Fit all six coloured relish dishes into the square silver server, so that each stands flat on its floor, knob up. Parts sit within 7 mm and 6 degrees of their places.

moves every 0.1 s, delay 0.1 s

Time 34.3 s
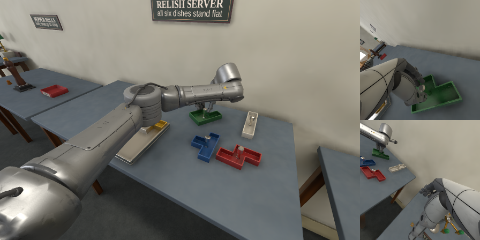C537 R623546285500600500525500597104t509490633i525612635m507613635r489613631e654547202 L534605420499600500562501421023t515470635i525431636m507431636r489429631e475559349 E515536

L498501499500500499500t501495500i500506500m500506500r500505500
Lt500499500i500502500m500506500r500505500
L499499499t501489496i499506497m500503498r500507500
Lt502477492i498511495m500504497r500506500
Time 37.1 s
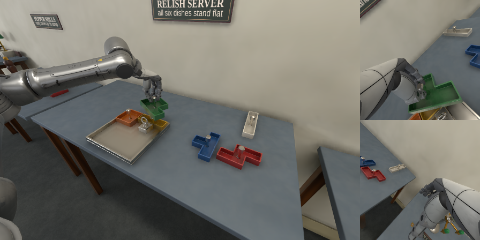C537 R624546285500600500525500597104t509490633i525612635m507613635r489613631e655547202 L470581402500600501430501429013t516465634i525436636m507436635r489441631e386545329 E515536

L449499486499533499500t501481493i498512495
L449498486499532499500t501481493
L450498486500533499500t500481494
L450499486500533499500t500481494e495500495
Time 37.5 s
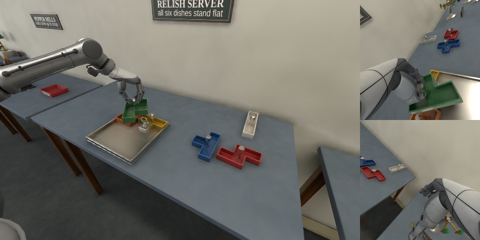C537 R624546285500600500525500597104t509490633i525612635m507613635r489613631e655547202 L450581396502600501405502468013t516465634i526436636m507436635r489441631e376544319 E515536

L451502486499533500500t500481494
L452507486499531500500t500481494
L459516488499527500500t500481494
L467524491499521500500t500481494
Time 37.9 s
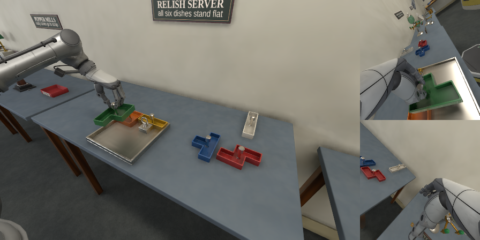C537 R624546285500600500525500597104t509490633i525612635m507613635r489613631e655547202 L430584390503600501401503513013t516465634i526436635m507436635r489441631e374545316 E515536

L479528494499514501500t500480494
L488526496499508501500t500480494
L495518498t500481493
L499509498499501500500t500481493
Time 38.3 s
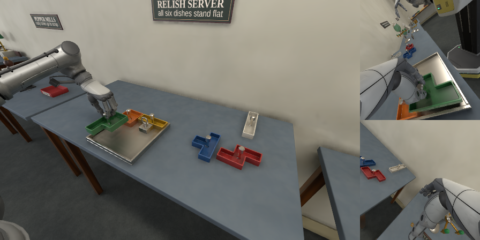C537 R624546285500600500525500597104t509490633i525612635m507613635r489613631e655547202 L422595388503600499405503530013t516465634i526436635m507436635r489441631e374550317 E515536

Lt500481493
L500500499t500481494
Lt500481494
Lt500481494
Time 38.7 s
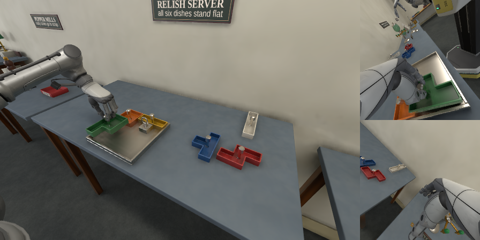C537 R624546285500600500525500597104t509490633i525612635m507613635r489613631e655547202 L422596388503600499405503531013t516465634i526436635m507436635r489441631e374551317 E515536

Lt500481494
Lt500481494
L501498499t500481494
L502498499t500481494
Lt500481494
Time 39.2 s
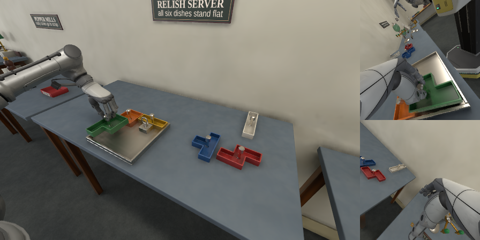C537 R624546285500600500525500597104t509490633i525612635m507613635r489613631e655547202 L422596388503600499405503531013t516465634i526436635m507436635r489441631e374551317 E515536

Lt500481493
Lt500481493
Lt500481494
L500500498500499501500t500481494
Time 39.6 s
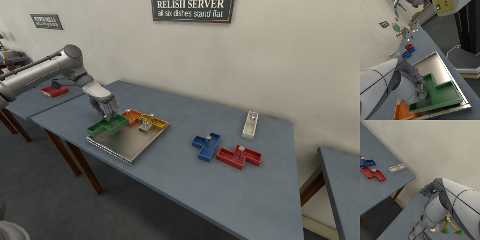C537 R624546285500600500525500597104t509490633i525612635m507613635r489613631e655547202 L422596388503600499405503531013t516465634i526436635m507436635r489441631e374551318 E515536

L501501499499497502500t500481494
L501503499499497502500t500481494
L501504499t500481494
L500504499t500481494
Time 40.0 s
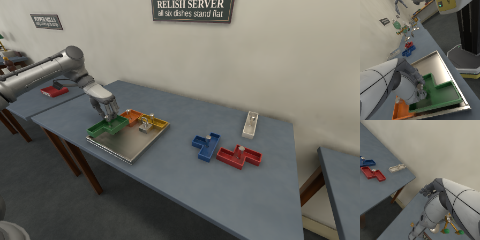C537 R624546285500600500525500597104t509490633i525612635m507613635r489613631e655547202 L423598388500600498404501528013t516465634i526436635m507436635r489441631e374551318 E515536

L500504499t500481494
L500504499t500481494
L500504499t500481494
L500503499t500481494
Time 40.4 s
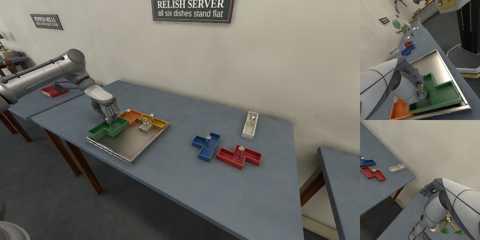C537 R624546285500600500525500597104t509490633i525612635m507613635r489613631e655547202 L423600388500600498404501528013t516465634i526436635m507436635r489441631e374552317 E515536

L500503498t500481494
L500504499t500481494e501500500
L499504500t500481494e502499502
L498504501t500481494
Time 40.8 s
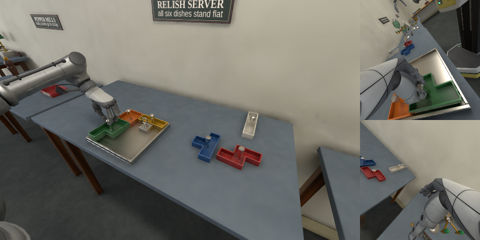C537 R624546285500600500525500597104t509490633i525612635m507613635r489613631e655547202 L423603388500600498404501528013t516465634i526436635m507436635r489441631e374553317 E515536

L498503502t500481494
L499503501t500481493
L500504499t500481493
Lt500481494
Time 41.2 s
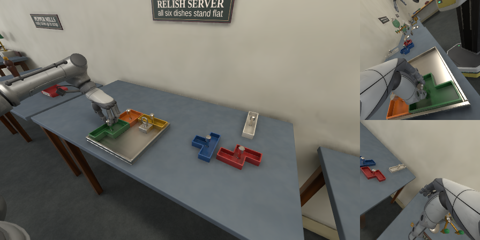C537 R624546285500600500525500597104t509490633i525612635m507613635r489613631e655547202 L422604389500600498404501528013t516465634i526436635m507436635r489441631e375553318 E515536

L500500498t500481494
Lt500481494
Lt500481494
Lt500481494
Lt500490497i499506498m500503498
L500498499t500500499i500501500m500501500
Lt500501500i500499500m500499500r500499500
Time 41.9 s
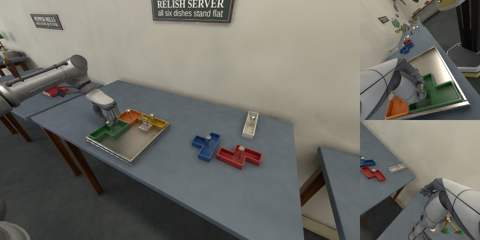C537 R624546285500600500525500597104t509490633i525612635m507613635r489613631e655547202 L422605389500600498404501528013t516465634i526436635m507436635r489441631e374553318 E515536

hold
L500498499t500499500i500499500m500499500r500498500
Lt500501500i500499500m500499500r500498500
Lt499504500i500495500m500495500r500495500
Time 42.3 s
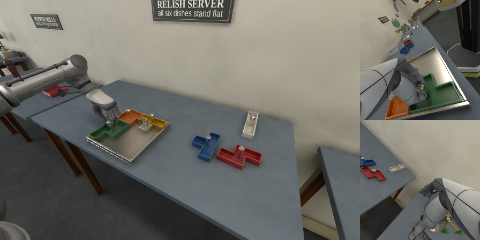C537 R624546285500600500525500597104t509490633i525612635m507613635r489613631e655547202 L422605389500600498404501528017t516468634i526434636m507434636r489440631e374553318 E515536

Lt499508500i499491500m500491500r500492499
Lt499509500i499489500m500489500r500486500
hold
L500498499t500502500r500490500
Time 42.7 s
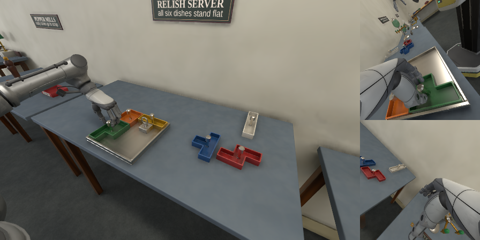C537 R624546285500600500525500597104t509490633i525612635m507613635r489613631e655547202 L422604389500600498404501528036t514476634i525424636m507424636r489428631e374553318 E515536

L500494499
L500487499
L501480499
L502477499
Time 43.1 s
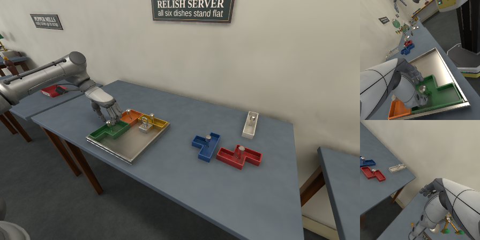C537 R624546285500600500525500597104t509490633i525612635m507613635r489613631e655547202 L422602389500600498404501528039t514477634i525422636m507422636r489421631e375552318 E515536

L509477500500498500500
L519479501500496500500
L532485501500495500500
L545492502500493500500
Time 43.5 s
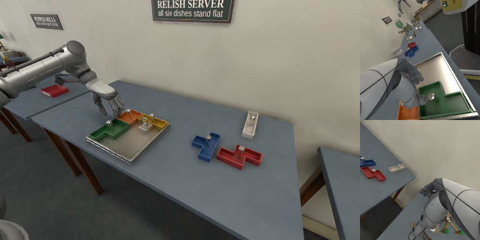C537 R624546285501600500525500597104t509490633i525612635m507613635r489613631e655547202 L426593389500600498403501525039t514477634i525422636m507422636r489421631e376550319 E515536

L554498503500492500500e513501513
L559500504501491500500
L561501503501491499500
L561502503501490499500
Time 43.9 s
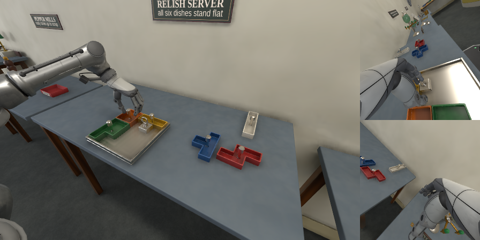C537 R624546285501600500525500597104t509490633i525612635m507613635r489613631e655546202 L447591391500600498401500514039t514477634i525422636m507422636r489421631e381550324 E515536

L560502503501490499500
L560502504501490499500e526504521
L561502504501491499500
L561502504501491500500
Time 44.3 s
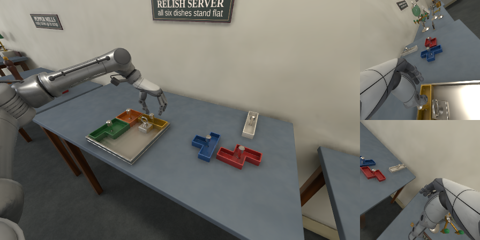C537 R624545285501600500525500597104t509490633i525612635m507613635r489613631e655546202 L476592394500600498400500498039t514477634i525422636m507422636r489421631e390552333 E515536

L560502503501490500500
L560502503501490499500
L560502504501490499500
L560502504501490500500e544501519
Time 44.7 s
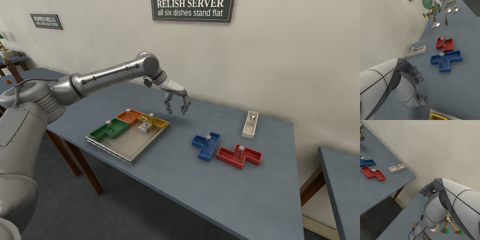C537 R624545285501600500525500597104t509490633i525612635m507613635r489613631e655546202 L501593395500600498401500485039t514477634i525422636m507422636r489421631e404553342 E515536

L561503504501490500500e546500517
L561502504502491499500e549501516
L560503504502491499500e551502513
L560503504501490500500
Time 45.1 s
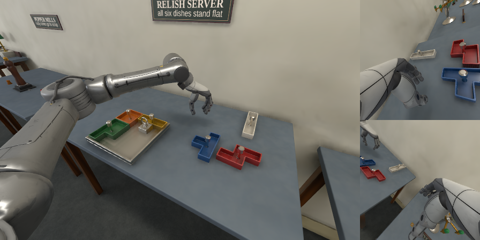C537 R623546285500600500525500597104t509490633i525612635m507613635r489613631e654547202 L527595397500600499404500472039t514477634i525422636m507422636r489421631e423554349 E515536

L560502504501490500500
L560502504501490500500
L559503504502490499500
L560503504502490499500
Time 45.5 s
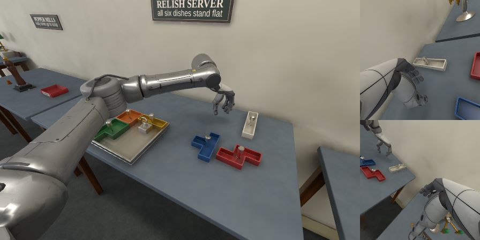C537 R623546285501600500525500597104t509490633i525612635m507613635r489613631e654547202 L552596399500600499409499459039t514477634i525422636m507422636r489421631e446554352 E515536

L559502504501491500500
L558502504501491500500e570496486
L552502504502491500500
L542502503502492500500
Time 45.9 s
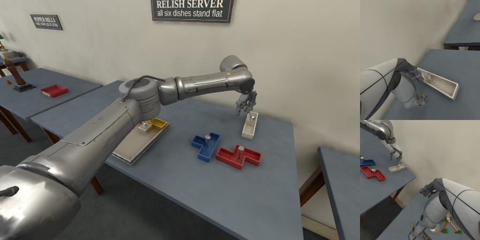C537 R623546285501600500525500597104t509490633i525612635m507613635r489613631e654546202 L577597401500600499415499447039t514477634i525422636m507421636r489421631e473553349 E515536

L529502502502495500500
L515501501501497499500
L505500501
L500499500
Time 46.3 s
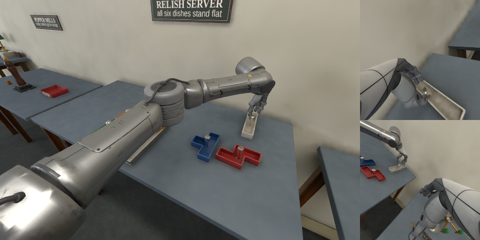C537 R623546285500600500525500597104t509490633i525612635m507613635r489613631e654546202 L588598403500600499419499442039t514477634i525422636m507421636r489421631e491553342 E515536

L499499499501500500500
hold
hold
hold
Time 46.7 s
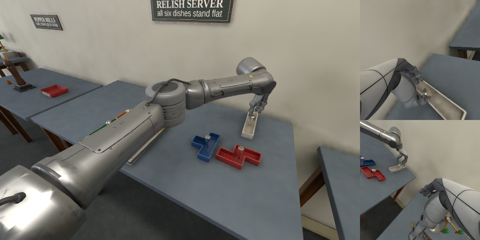C537 R623546285500600500525500597104t509490633i525612635m507613635r489613631e654546202 L589598403500600500419500442039t514477634i525422636m507421636r489421631e492553342 E515536

hold
L496499499
hold
hold
hold
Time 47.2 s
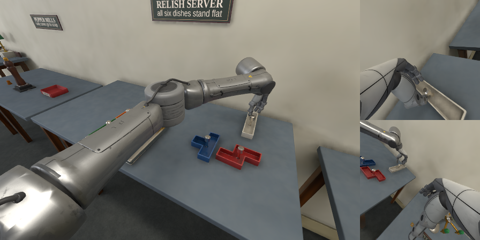C537 R623546285500600500525500597104t509490633i525612635m507613635r489613631e654546202 L588598403500600500419500442039t514477634i525422636m507421636r489421631e491553342 E515536

L498503499t501497500i500502500m500502500r500501500
L498508499t501493500i500506500m500506500r500504500
L498513499
L498516499t501495500i500506500m500506500r500504500
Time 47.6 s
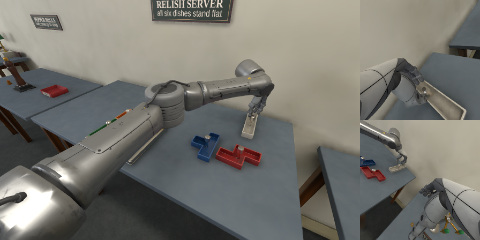C537 R623546285500600500525500597104t509490633i525612635m507613635r489613631e654546202 L588600403500600500419500442033t515474634i525424636m507424636r489422631e491554342 E515536

L498515498t501496500i500506500m500506500r500504500
L498511498t501496500i500506500m500506500r500504500
L499505498t501496500i500506500m500506500r500504500
Lt501496500i500507500m500506500r500504500
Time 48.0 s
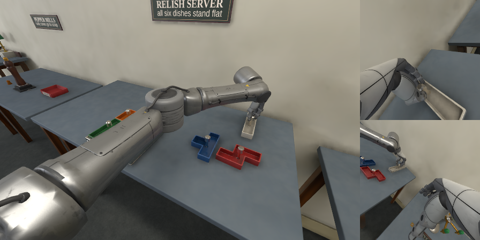C537 R623546285500600500525500597104t509490633i525612635m507613635r489613631e654546202 L588606403500600500419500442018t516467634i525433636m507433636r489429631e491558342 E515536

Lt500499499i500502499m500501499r500505500
L498499499t501489496i499506497m500502498r500507500
Lt502477492i498511495m499505497r500508500
Lt503471489i498515494m499508497
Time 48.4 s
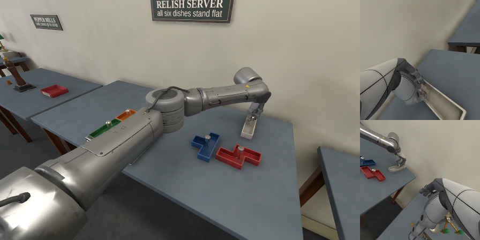C537 R623546285500600500525500597104t509490633i525612635m507613635r489613631e654546202 L588607403500600500419500442016t516467634i525435635m507434635r489434631e491558342 E515536

Lt502477492i498514495m500507497
Lt501483494i498511496m500506497
Lt501483494
Lt501483494m500506498
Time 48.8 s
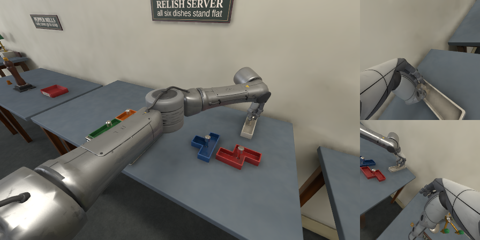C537 R623546285500600500525500597104t509490633i525612635m507613635r489613631e654546202 L588607403500600500419500442013t516465634i526435635m506435635r489440631e491558342 E515536

Lt501483494
Lt501483494
Lt501483494
L499498498t501483494
Lt501483494
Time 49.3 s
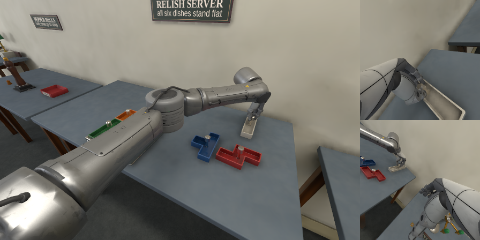C537 R623546285500600500525500597104t509490633i525612635m507613635r489613631e654546202 L588607403500600500419500442014t516465634i525435635m507435635r489440631e491558342 E515536

Lt501483494
Lt501483494
Lt501483494
L498496498t501484495
L497493498t501486496i498510497m500505498
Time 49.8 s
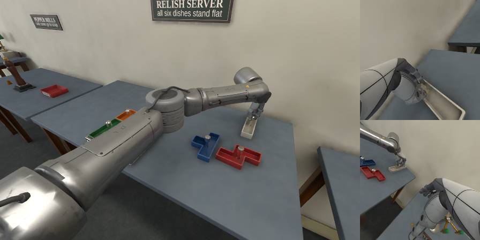C537 R623546285500600500525500597104t509490633i525612635m507613635r489613631e654546202 L588607403500600500419500442014t516465633i525435635m507435635r489440631e491558342 E515536

L493483498t500486496i498509497
L486470496t500487496e486484508
L475458493t500486496e469477513
L462452490t501484495i498510497e456475516
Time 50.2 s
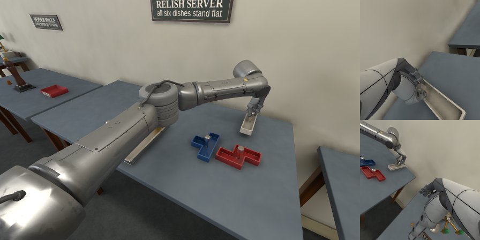C537 R623546285500600500525500597104t509490633i525612635m507613635r489613631e654546202 L586600402500600500419500442014t516465634i525435635m507435635r489440631e487555344 E515536

L451454488t501482494i498511496m499506497e447479516
L444461486t501482494i498512496e441483513
L441474484499500500500t501482494e437490509
L440487484499500500500t501482494e437495505
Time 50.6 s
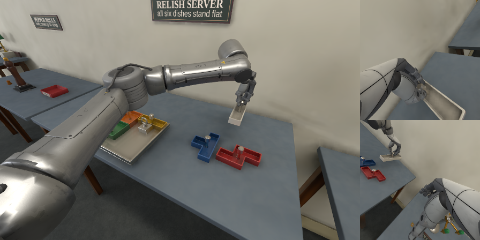C537 R623546285500600500525500597104t509490633i525612635m507613635r489613631e654547202 L565582397500600501419501441014t516465634i525435635m506435635r489440631e464546351 E515536

L440495484499500500500t501482494
L439498485t500482494
L439499485499500500500t500482494
L440499484t500482494
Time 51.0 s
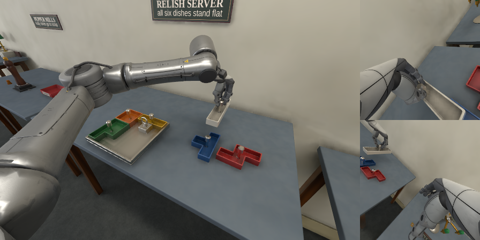C537 R623546285500600500525500597104t509490633i525612635m507613635r489613631e654547202 L544580391501600501419502441014t516465634i525435636m506435635r489440631e438545351 E515536

L440499484t500482494m500505498
L440499484t500482494e445496482
L440499484500500500500t500483494e446496478
L440499485t500483494e447495474
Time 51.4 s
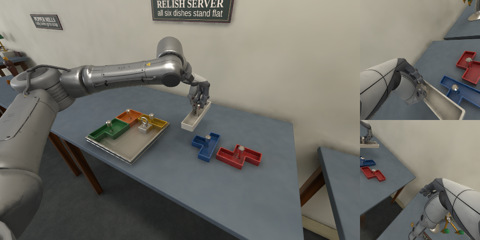C537 R623546285500600500525500597104t509490633i525612635m507613635r489613631e655547202 L517580383501600502419502441014t516465634i525435636m506435635r489440631e413545345 E515536

L439499485t500483494e449494470
L439500484t500483494e449492465
L440500484t499483494e451490461
L440499484t499483495
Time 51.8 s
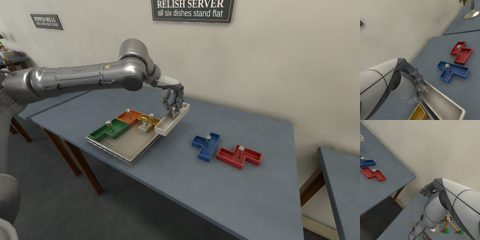C537 R624546285500600500525500597104t509490633i525612635m507613635r489613631e655547202 L492580377502600502419503441014t516465634i525435636m506435635r489440631e391543332 E515536

L442501485t499483495
L446505486t499483494
L456509489t499483494
L468513492500500500500t499483494
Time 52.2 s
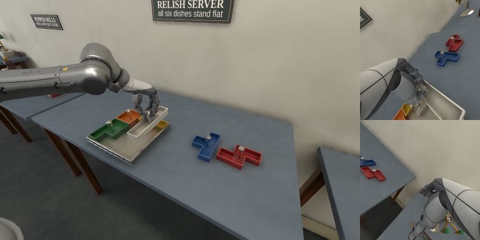C537 R624546285500600500525500597104t509490633i525612635m507613635r489613631e655547202 L470581371502600502419503441014t516465634i525435636m506435635r489440631e373538314 E515536

L481515495t499483494
L491517497t499483494
L497517498t499483494
L499517499t498483494
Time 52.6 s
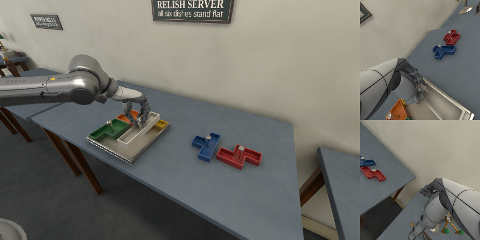C537 R624546285500600500525500597104t509490633i525612635m507613635r489613631e655547203 L463587370502600502419503441014t516465634i525435636m506435635r489440631e368537305 E515536

L500516499t498483494
L500514499t498483494
L500510499t498483494
L500504499t498483494
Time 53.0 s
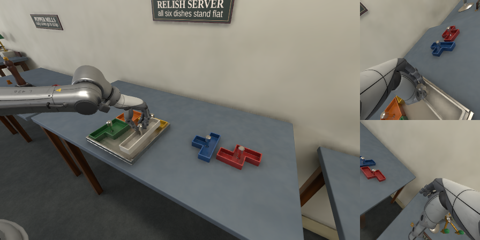C537 R624546285500600500525500597104t509490633i525612635m507613635r489613631e655547202 L463595370502600502419503441014t516465634i525435636m506435635r489440631e367539306 E515536

L499501499t498483494
Lt498483495
Lt498483495
Lt498483494
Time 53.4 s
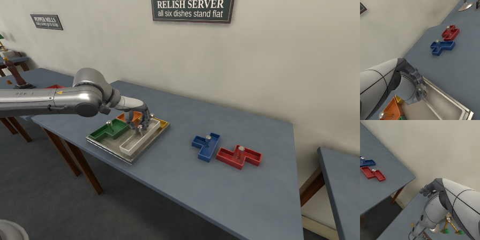C537 R624546285500600500525500597104t509490633i525612635m507613635r489613631e655547202 L463596370502600502419503441014t516465634i525435636m506435635r489440631e367540306 E515536

Lt498483494
Lt497483494
L500499499t497483494
L501500499t497483494
Lt497483494
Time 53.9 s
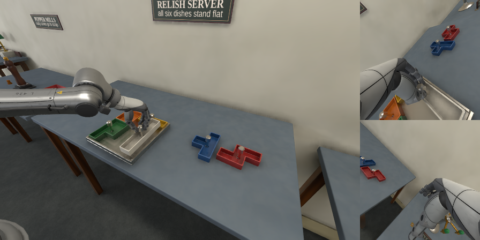C537 R624546285500600500525500597104t509490633i525612635m507613635r489613631e655547202 L463596370502600502419503441014t516465634i525435636m506435635r489440631e367540306 E515536

Lt497483494
Lt497483494
Lt497483494
Lt497483494
L499500500498501500500t497483494
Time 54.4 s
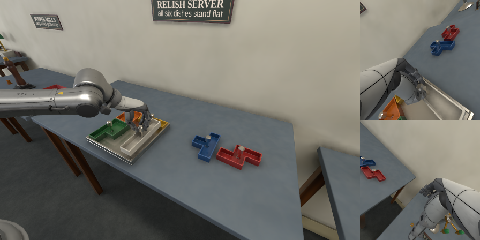C537 R624546285500600500525500597104t509490633i525612635m507613635r489613631e655547202 L463597370502600502419503441014t516465634i525435636m506435635r489440631e367540306 E515536

L500502500497502500500t496483494
L500503500498501500500t496483494
L500504499t496483494
L499504499t496483494
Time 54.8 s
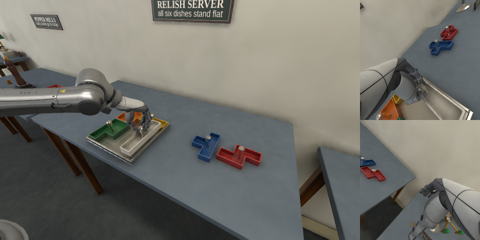C537 R624546285500600500525500597104t509490633i525612635m507613635r489613631e655547202 L463598370502600499418501442014t516465634i525435636m506435635r489440631e368541307 E515536

L499504499t496483494
L500504499t496483494
L500504499t496483494
L500504499t496483494
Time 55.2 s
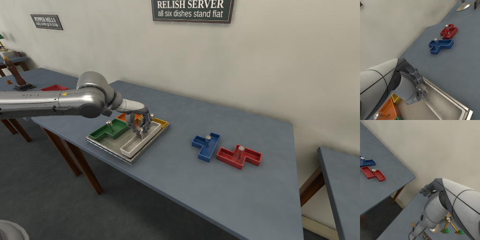C537 R624546285500600500525500597104t509490633i525612635m507613635r489613631e655547202 L463600370502600499418501442014t516465634i525435636m506435635r489440631e368542307 E515536

L499504499t496483494
L500503499t495483494
L500503499t495483494
L501504498t495483494m501505498
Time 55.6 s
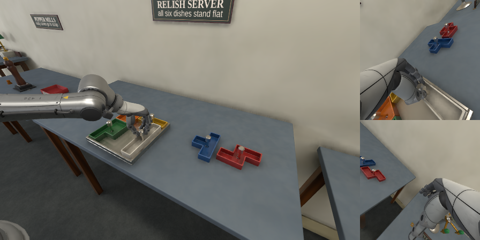C537 R624546285500600500525500597104t509490633i525612635m507613635r489613631e655547202 L463602370502600499418501442014t516465634i525435636m506435635r489440631e368543308 E515536

L501504498t495483494
L500504499t495483494
L499503499t495483494
Lt495483494
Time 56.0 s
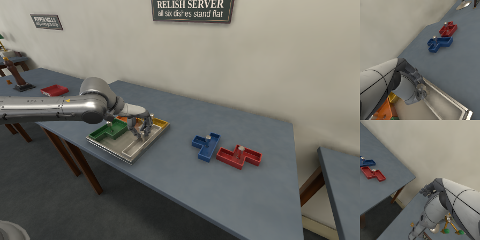C537 R624546285500600500525500597104t509490633i525612635m507613635r489613631e655547202 L464604370502600499418501442014t516465634i525435636m507435635r489440631e368544308 E515536

Lt495483494
L500499499t495483494
Lt495483494
Lt496487496i499509497m500504499
Lt498496499i500503499m500501500
Lt500501500i500499500m500499500
Lr500499500
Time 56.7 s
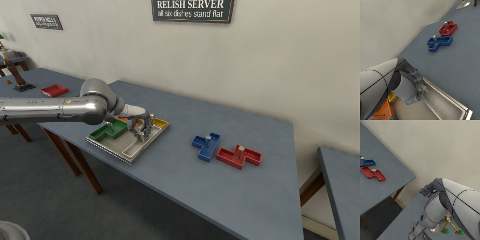C537 R624546285500600500525500597104t509490633i525612635m507613635r489613631e655547202 L463605370502600499418501442016t516466634i525434636m507434636r489440631e368544308 E515536

Li499499500m500499500r500498500
Lt500500499i500499500m500499500r500498500
Lt500502500i500497500m500497500r500496500
Lt499507500i500493500m500492500r500491500
Lt498510501i500490500m500490500r500485500
L499498499i500491500m500492500r500487500
